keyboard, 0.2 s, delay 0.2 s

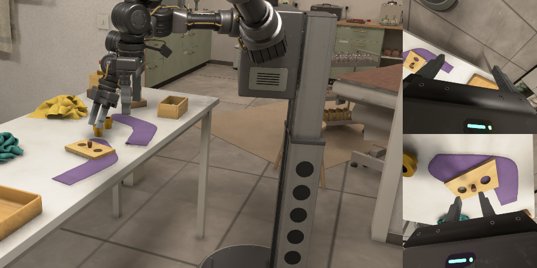R -341 504 1455, -28 93 -25, 67 0 -75, 40. L -162 317 1085, 0 100 0, -7 0 -100, 110. Base. Camera 601, 2 34 94, 100 -5 0

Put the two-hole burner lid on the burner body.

R> a1 f6 s2
